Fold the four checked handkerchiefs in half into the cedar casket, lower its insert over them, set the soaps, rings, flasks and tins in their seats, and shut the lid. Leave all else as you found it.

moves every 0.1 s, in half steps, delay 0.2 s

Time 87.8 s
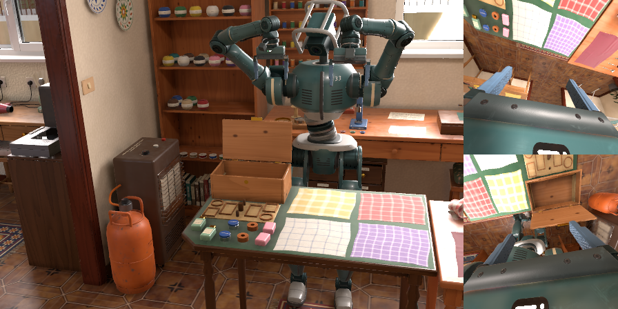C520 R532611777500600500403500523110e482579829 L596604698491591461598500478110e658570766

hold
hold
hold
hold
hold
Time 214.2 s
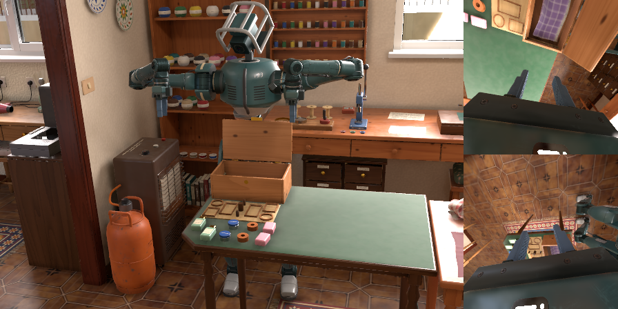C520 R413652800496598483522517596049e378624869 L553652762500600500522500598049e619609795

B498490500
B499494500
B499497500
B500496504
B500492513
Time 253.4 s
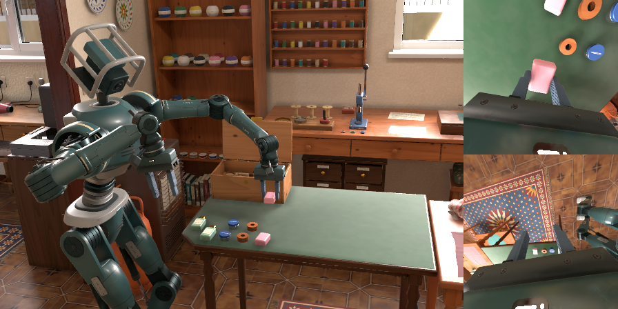C520 R443652589517598495405517526049e373624557 L526709705502600500404502527039e479633758

L512456571498500500500
L513472577498500498500
L515490582
L516500586500500498500
L516500586500500498500
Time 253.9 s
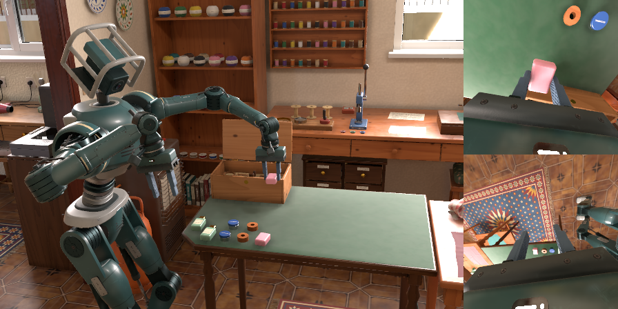C520 R443652589517598495405517526049e373624557 L529699724504600499404504527039e474628773

L514500585501500496500e477496543
L514500585e477498539
L514500585500500498500e478500535
L514502584500500498500
L516502584
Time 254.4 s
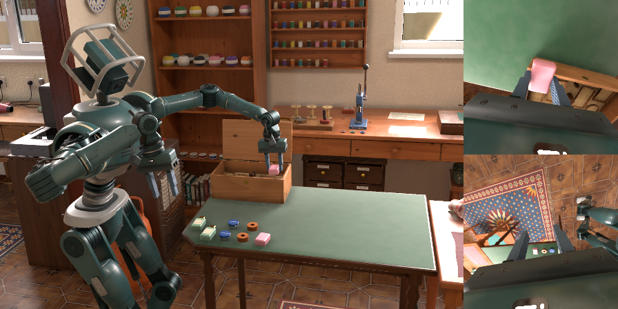C520 R443652589517598495405517526049e373624557 L533699747506600499404506527039e468628785

L514508584498500498500
L515516582
L515524580500500498500
L513524567
L510518550500500498500
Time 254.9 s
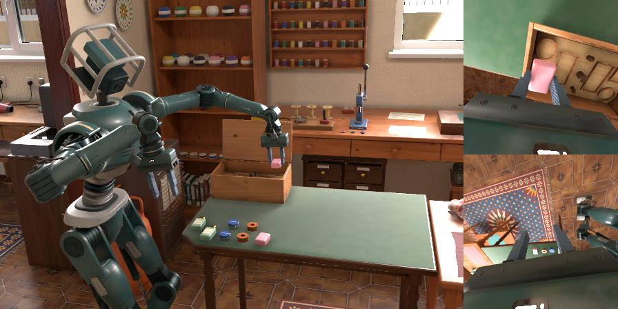C520 R443652589517598495405517526049e373624557 L537702769508600498404508527039e463630792

L506510527
hold
hold
hold
hold
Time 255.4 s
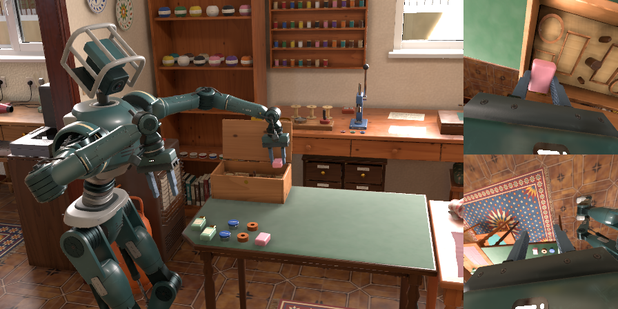C520 R443652589517598495405517526049e373624557 L539705778509600498404509527039e463632793

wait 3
L500516498500500502500
L501532496
L502540498502500502500
L504540499
L502540500502500502500
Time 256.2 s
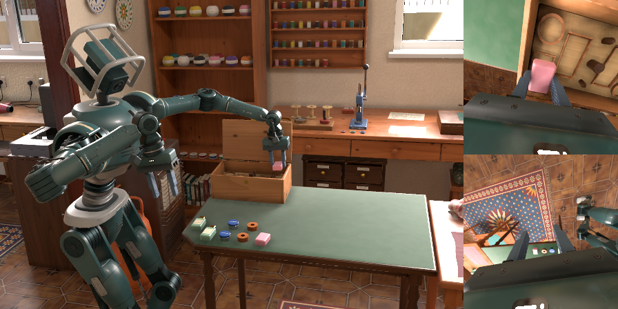C520 R443652589517598495405517526049e373624557 L539709777507600498404508527039e463634792

L500538498
L500522500
L500508500
hold
hold
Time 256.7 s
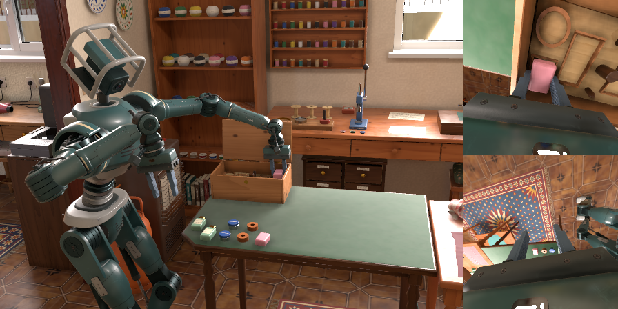C520 R443652589517598495405517526049e373624557 L539718777506600499404506527039e466638789

L500504500
L502506502498500500500
L502508502
L500508502
L500508500
L500506500502500502500
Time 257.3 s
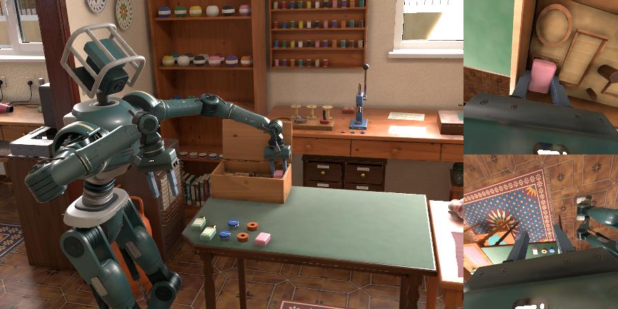C520 R443652589517598495405517526049e373624557 L540719778506600498404506527039e466639788

hold
L500500500500500500500
hold
hold
L500500500500500500510
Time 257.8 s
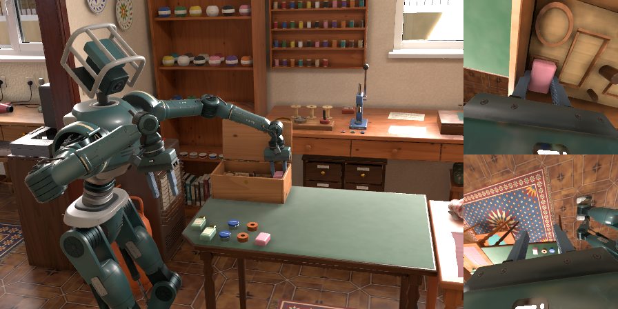C520 R443652589517598495405517526049e373624557 L539720778506600499404506527039e466640788

L498500500500500500506
hold
hold
hold
hold
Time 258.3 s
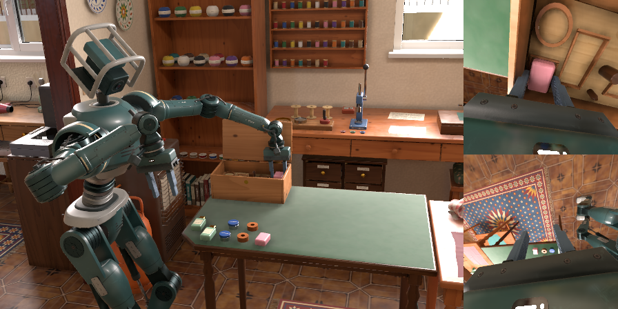C520 R443652589517598495405517526049e373624557 L539720778506600499404506527045e466640788

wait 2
L500490500
L500474500
L496448497
L491432492e488458520
L486430475e491460519
L483444455500502502505
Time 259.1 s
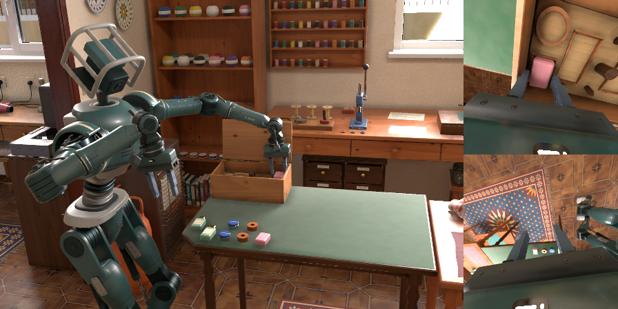C520 R443652589517598495405517526049e373624557 L539715778506600499404506527045e465637790

L485466433
L486480416500500502507
L483486408502500502500
L483486410
L483486408500502502500
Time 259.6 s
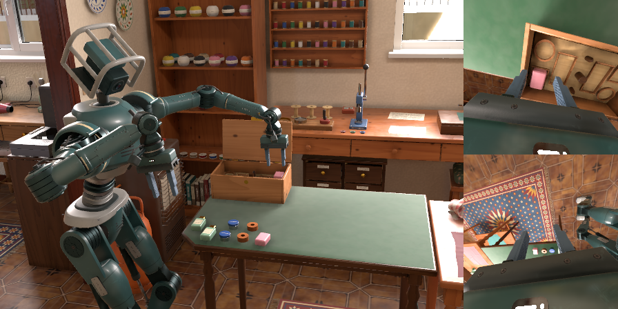C520 R443652589517598495405517526049e373624557 L535702764505600499404505528054e464630791

L485490410
L483500410500504502500e522494463
L483512410500504502503e526496456
L481518410500504502500e526502452
L481520410500504502500e525504449
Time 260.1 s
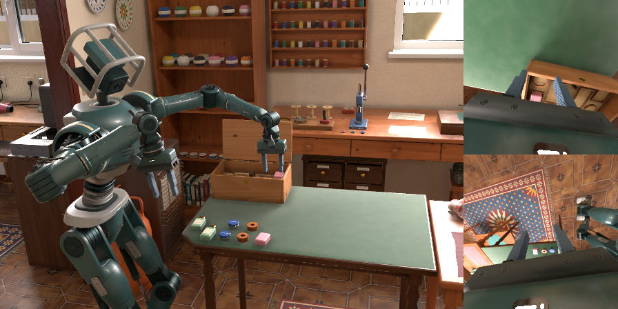C520 R443652589517598495405517526049e373624557 L531699740504600499404504529054e469628783

L480520414502506502500
L482518412
L482518412500504502500
L483518410500504502500
L482518412500506502500
